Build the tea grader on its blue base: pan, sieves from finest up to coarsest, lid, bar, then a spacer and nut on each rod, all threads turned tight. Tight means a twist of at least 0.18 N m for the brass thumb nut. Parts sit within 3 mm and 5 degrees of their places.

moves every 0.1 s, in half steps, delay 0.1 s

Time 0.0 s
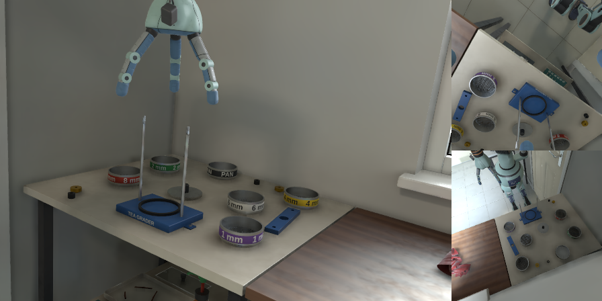C514 R476520431499600500412499547142t500418647i571541647m429541647e402422404

hold
R500506500
R498522499e500520500
R500536497e499540502
R500540497e497548500
R500530500e496540499
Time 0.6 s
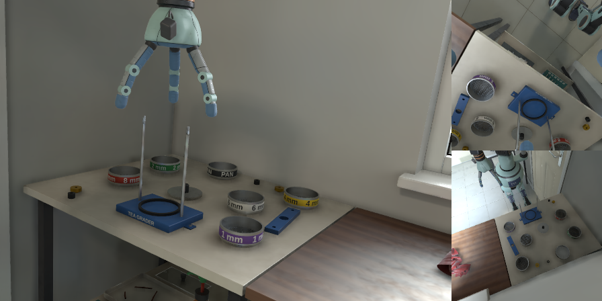C514 R476527431499600500412499548142t500418647i571541647m429541647e402429404

R502518504e497524500
hold
hold
hold
hold
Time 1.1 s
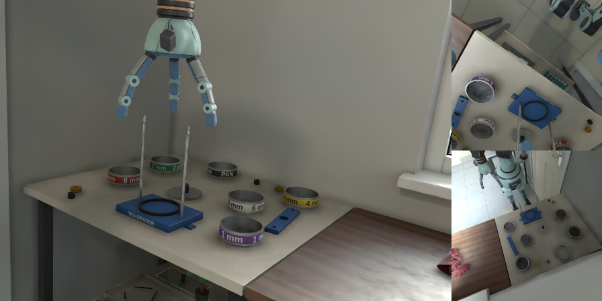C514 R476529431499600500412500548142t500418647i571541647m429541647e402432404

hold
B503499500
B513497500
B526494500
B538491500
B547489500
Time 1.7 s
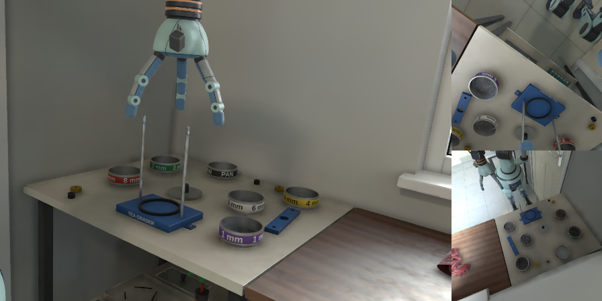C514 R485529441499600500412500548142t500418647i571541647m429541647e408432412

B555487500
B560485500
B561485501
R500500500 B561485501
B556486500
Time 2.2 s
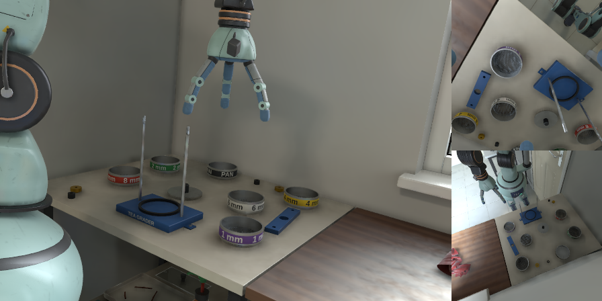C514 R505529464499600500412499547142t500418647i571541647m429541647e430432436

B550488500
B540491500
B530493500
B518496500
hold
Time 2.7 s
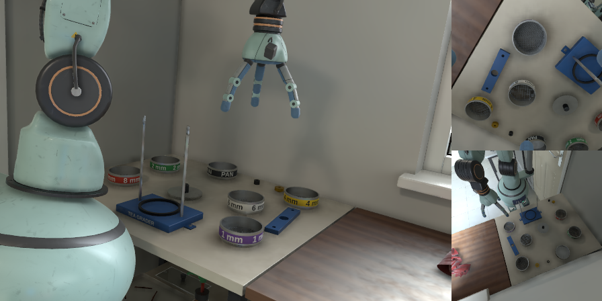C514 R519529479499600500412499547142t500418647i571541647m429541647e444432452

hold
R494492513t500502500i498499500m502499500 B500500500
R496490537t500512500i490494500m510494500
R495502565i490494500m510494500
R490516586t500510499i491495499m509495499
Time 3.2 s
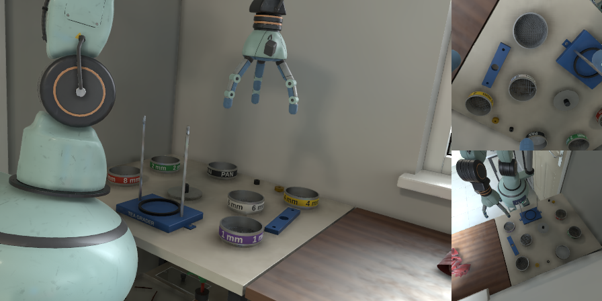C514 R518528487499600499412500547128t500428647i562536647m438536647e445432452

R486526596t500504501i497499501m503499501
R487532601t500512502i481489502m519489502
R487536601503502500500t500499500i498499500m502499500
R487538601t500498499
R486538598t500499499i500500499m500500499
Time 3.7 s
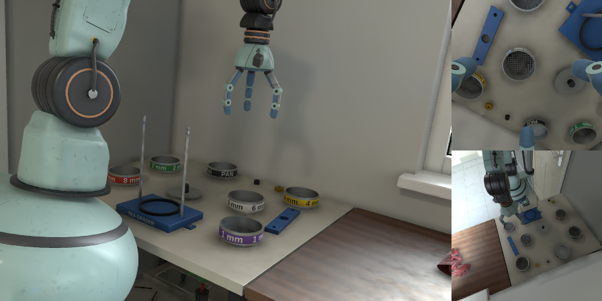C514 R514537513500600499412500548111t500433647i553531648m447531648e456436462

R486538598t500516501i480489499m520489499
R488542600502502501500t500501499i503501499m497501499
R488542597t500496499
R488542597
R488544597
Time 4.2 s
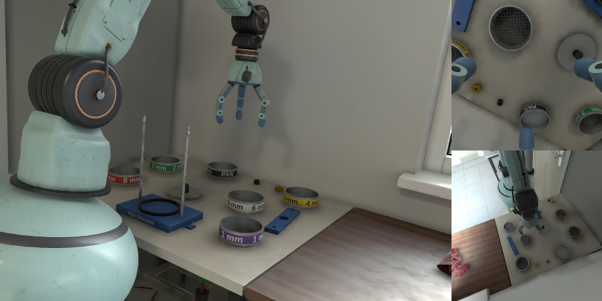C514 R511547540499600499413500549112t500435647i555531647m445531647e464445479

R489544595503502500500
R489546595
R489546595
R487548594
R487548594
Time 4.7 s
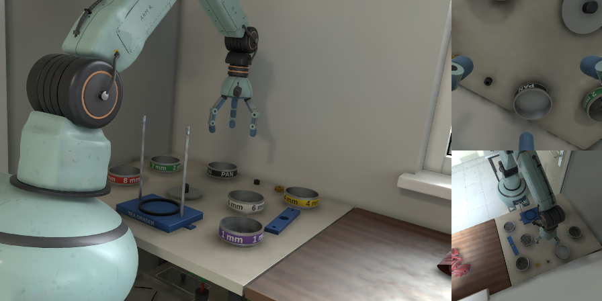C514 R507560566500600499413500550115t500434647i557532646m443532646e469460498

R488548592501502498500
R489550591
R489554591
R490558586
R490558576503500500500
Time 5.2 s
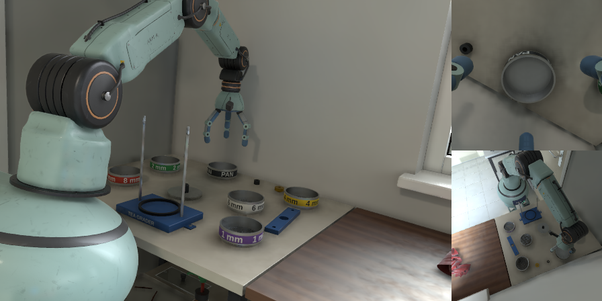C514 R504575592500600499414501550115t500434647i557532646m443532646e471485515

R495554548
R498546523
R501524506
hold
hold
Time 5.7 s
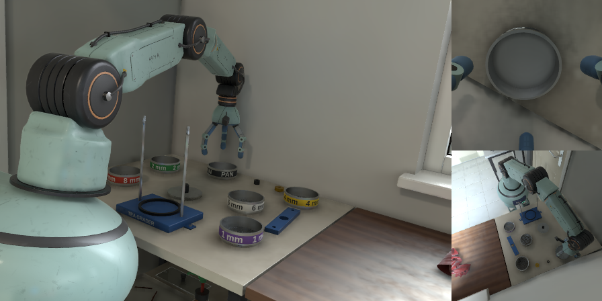C514 R503583597500600500414500550115t500434647i557532646m443532646e471497520

R502500501
hold
hold
R502516494
R504534491
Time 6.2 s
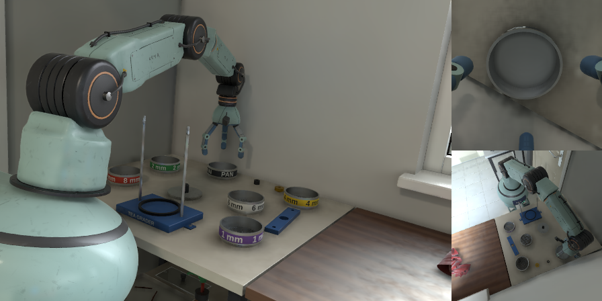C514 R504584597500600500414500550115t500434647i557532646m443532646e471497520

R503550492
R502558497
R501550498
R500534500
R498518499
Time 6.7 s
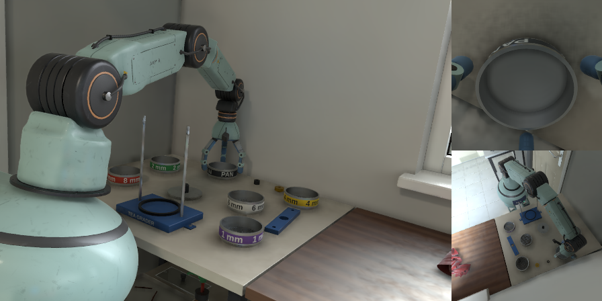C514 R504598596500600500414500551115t500434647i557532646m443532646e472503521

hold
R500500500
hold
Rt500506500i495498500m505498500
hold
Ri495498500m505498500
Ri495497500m505497500
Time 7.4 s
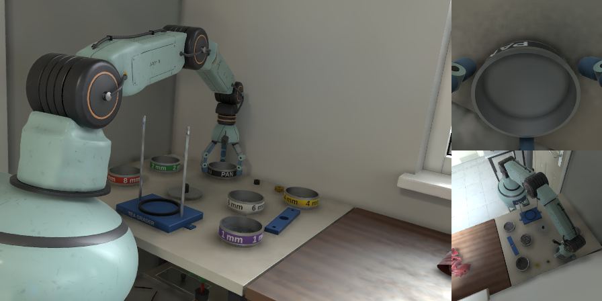C514 R504598596500600500414500550106t500439647i553531646m447531646e472503521

Ri495497500m505497500
Rt500501500i495497500m505497500
Rt500503500i495497500m505497500
Rt500504500i495497500m505497500
Rt500499500i500499500m505497500
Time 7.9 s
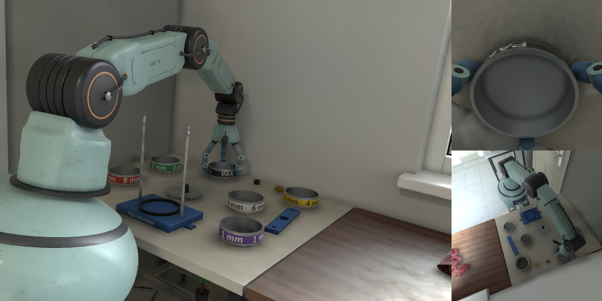C514 R504598596500600500414500550095t500441647i548527646m455526646e472503521

Rt500503500i496497500
Rt500510500i488493499m511494499
Rt500516500i480489498m517490498
R500498500t500517499i479488497m519489497
R500492500
R500484500m519489497
R500468500
R500458500
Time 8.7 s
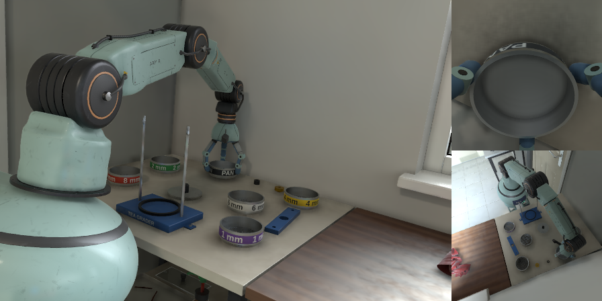C514 R504595596500600500414500550092t500443647i546527646m455526646e472500521

R500470500
R500488500
hold
hold
R495482489500502500500
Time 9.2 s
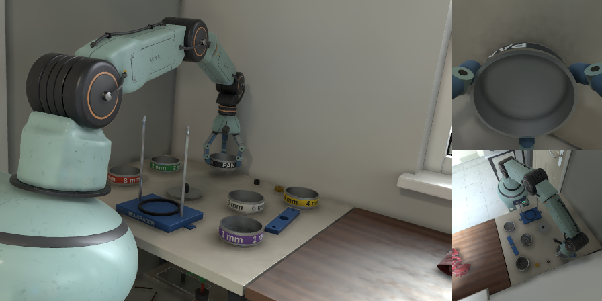C514 R504590596500600500414500550092t500443647i545527646m455526646e472498520

R490462473
R480442452500506500500
R473436431500512500500
R468432421500516500500
R466432417499518502500
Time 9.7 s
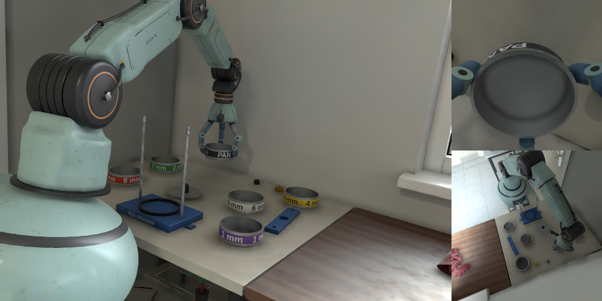C514 R498576581501600501418500557092t500443647i545527646m455526646e468474510

R466432414499518502500
R466436414499518502500
R466438414497518500500
R464438413497518500500
R463438410499518502500
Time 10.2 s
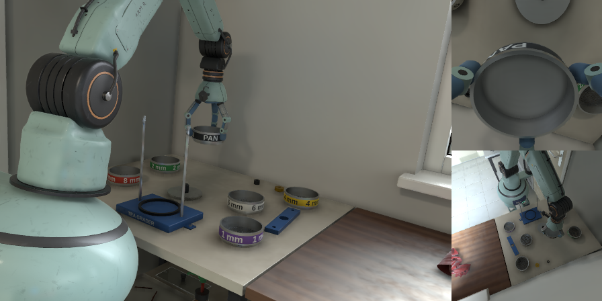C514 R489559558501600501429500570092t500443647i545527646m455526646e460450490

R463440410499518502500
R465444408497518500500
R463446407497518500500
R461448406499518502500
R461452406499518502500
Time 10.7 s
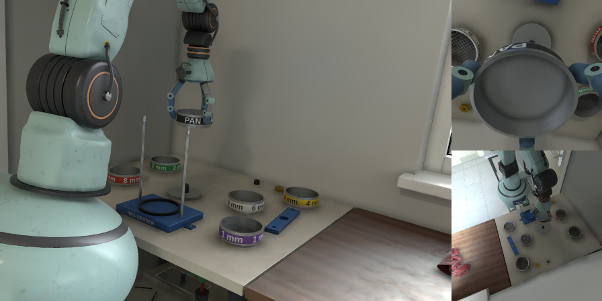C514 R479544533501600501442499581092t500443647i545527646m455526646e449435464

R462458404496518502500
R460466401496518502500
R460482401499518502500
R463502407499516502500i481487497
R473538431497512500500
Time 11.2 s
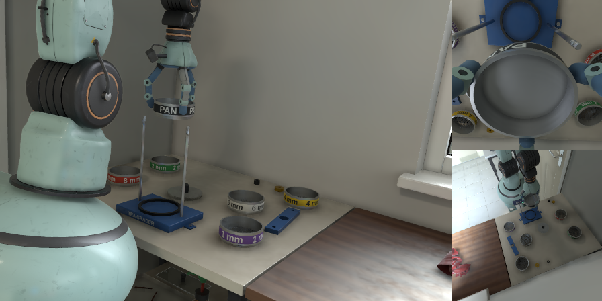C514 R468538506500600501456499590092t500443647i546527646m455526646e437430438

R485574460
R494598484
R498606496500502500500
R500610500
R500612500500500500500
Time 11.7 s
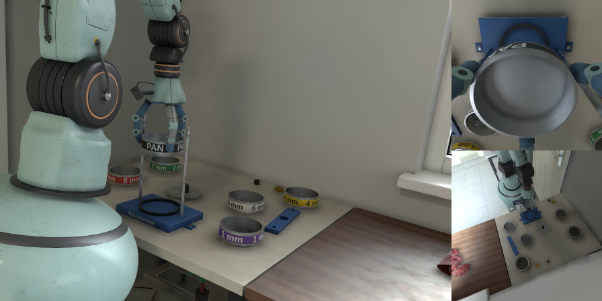C514 R466567500500600500459500591092t500443647i546527646m455526646e444432452

R500612503
R500604503
R502582501
R500556500
R500530500
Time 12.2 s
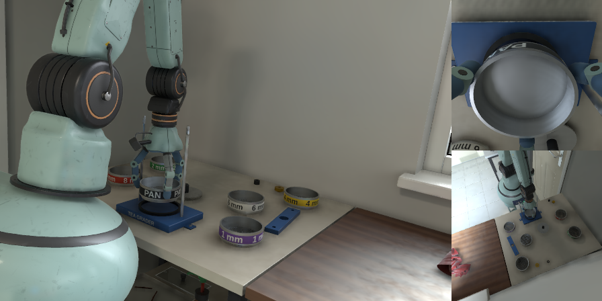C514 R466588501500600500459500591092t500443647i546527646m455526646e456442478

hold
hold
hold
R501502498
R505506496
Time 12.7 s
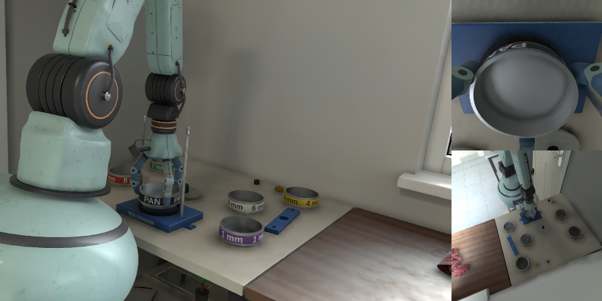C514 R466589501500600500459500591092t500443647i546527646m455526646e457443480

R505510496
R501512498
R500514500
R500512500
R500508500
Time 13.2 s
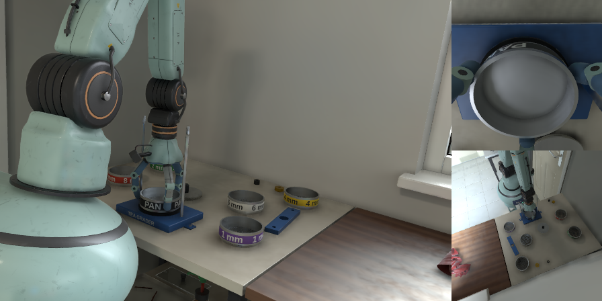C514 R466593500500600500459500591092t500443647i546527646m455526646e459445483

hold
hold
R498502499t500508500i490493499m510494499
R498500499t500500501i500500501m500500501
Rt500498500i502501500m498501500
R500500500t500496500i503502500m497502500
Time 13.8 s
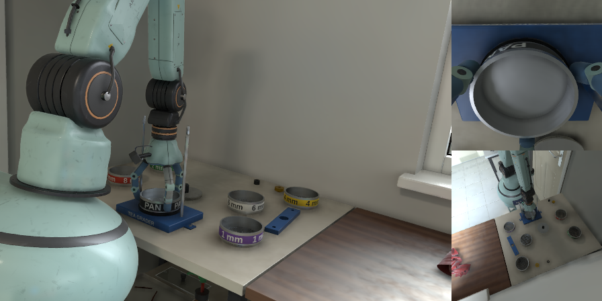C514 R466593500500600500459500591095t500441647i547527647m454527647e459445483

Rt500491500i509505500m489506500
R500494500t500491500i510506500m489506500
R500476500t500496500i507504500
R500454500
R500426500t500502500m499500500
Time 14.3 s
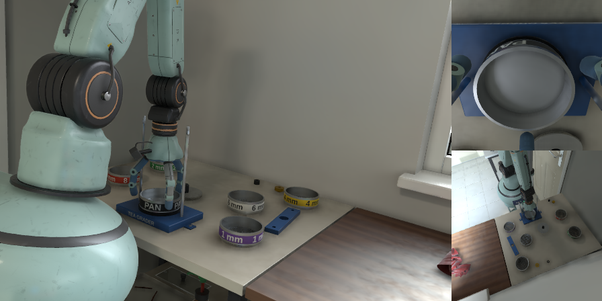C514 R466588500500600500459500591116t500433647i557533647m443533647e456442477

R498402499
R497392498
R500390497
R500390500
R502388501
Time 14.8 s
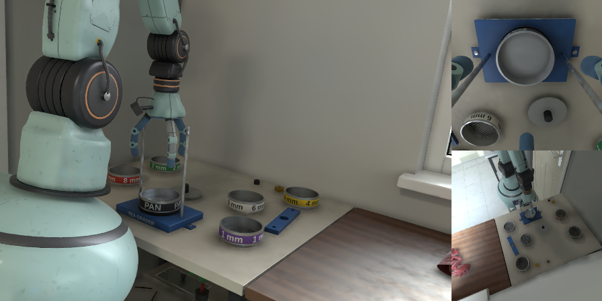C514 R466559500500600501459500591116t500434647i557533647m443533647e442431448

R507398507
R517408517499498502500
R539414525499494502500
R560420526498488499500
R580440508498486499500
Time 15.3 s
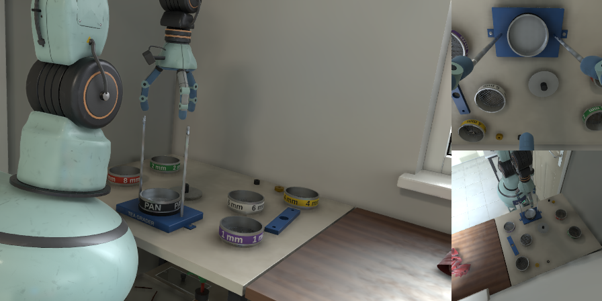C514 R474534504500600500455500589116t500434647i557533647m443533647e436430438

R596460485500486500500
R597492464500486500500
R595520450500484497500
R585544443498484496500
R576558439497486498500
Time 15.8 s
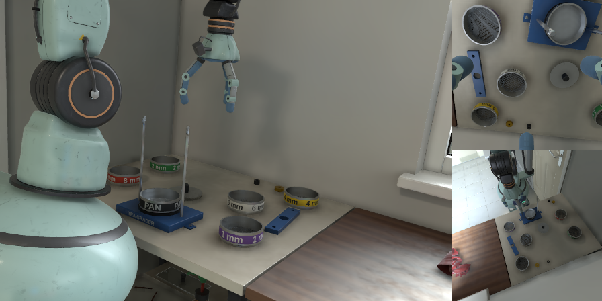C514 R500535493499600500441499581116t500434647i557533647m443533647e438431447

R566570439498486499500
R559580444500486497500
R552590448500486497500
R541598456498484499500
R529604466498484499500
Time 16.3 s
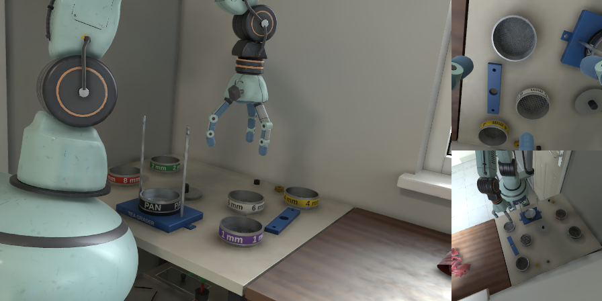C514 R513558480499600500431499572116t500434647i557533647m443533647e454434457

R519608477500486497500
R509612487500486497500
R503606495500488497500
R500586497
R498558499
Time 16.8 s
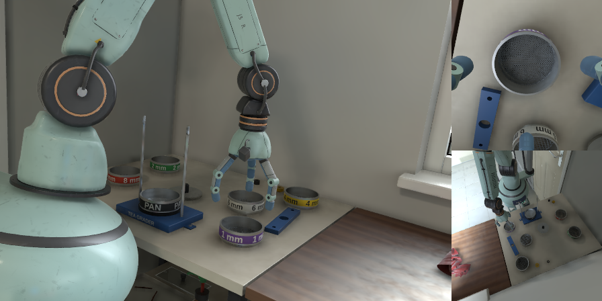C514 R515584477500600500424500565116t500434647i557533647m443533647e475444466

R500530500500498500500
R500510500
hold
hold
R498512499
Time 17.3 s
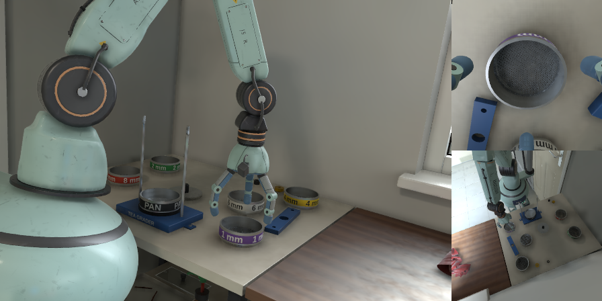C514 R515586477500600500424500565116t500434647i557533647m443533647e478446467

R498528496
R498540496
R498544496
R500538497
R500526500
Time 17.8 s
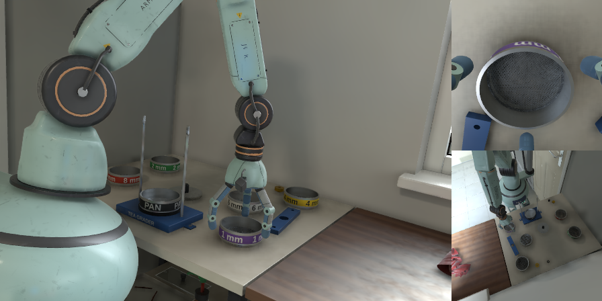C514 R515596476499600500424500564116t500434647i557533647m443533647e486452470

R500512500
R500504500
hold
R500500500
Rt500505500i496498500m504498500
hold
Ri496498500m504498500
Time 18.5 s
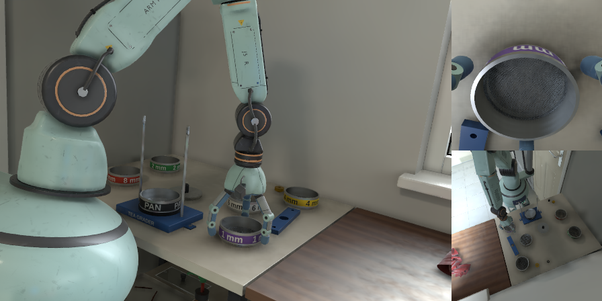C514 R515598476500600500424500565111t500437647i555532647m444532647e487453471

Rt500502500i496498500m504498500
Ri496497500m504498500
Rt500502500i496497500m504498500
Rt500503500i496497500m504498500
Rt500503500i496498500m504497500
Rt500503500i496498500m504497500
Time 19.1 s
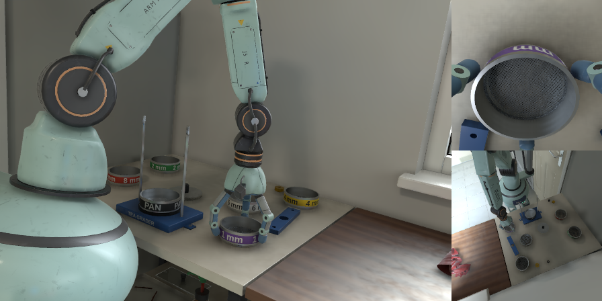C514 R515598476500600500424500565096t500442647i548527647m452528647e487453471

Rt500503500i496498500m504497500
Rt500499500i499499500m502500500
Rt500506500i491495500m509496500
Rt500512500i484491499m516491499
Rt500516499i479489497m520488497
hold
R500494500m520489497
R500484500
R500466500
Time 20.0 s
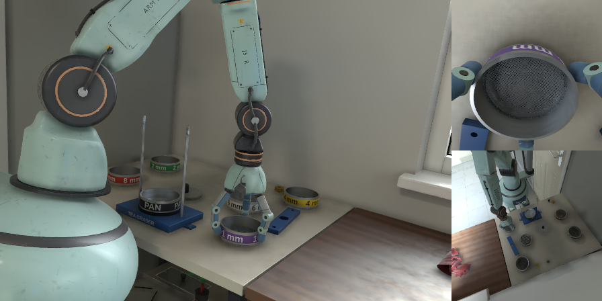C514 R515596476500600500424500565092t500444647i546526647m453526647e486452471

R500456500
R498470499
hold
R500498500
hold
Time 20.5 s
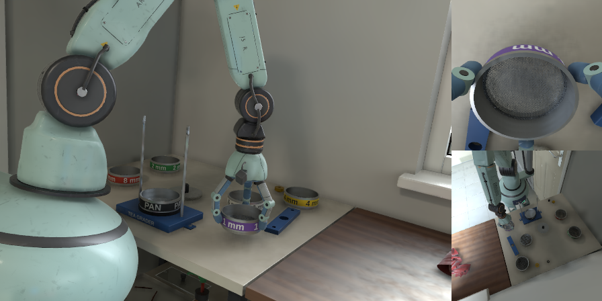C514 R515590476500600500424500565092t500444647i546526647m453526647e481448468

R502496501
R506482509
R510464520500502500500
R517442534501506498500
R520422544501510498500
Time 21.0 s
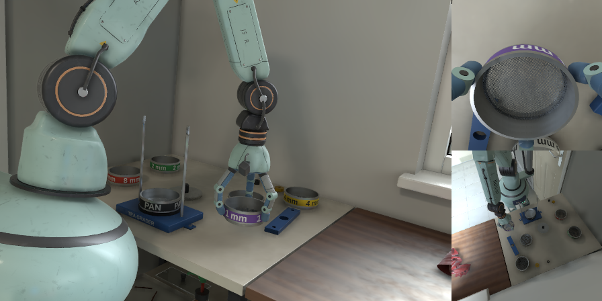C514 R518580482500600501426500567092t500444647i546526647m453526647e476445467

R514412549500512500500
R505408548499512502500
R494406547500512500500
R481404543500514500500
R465406539500514500500
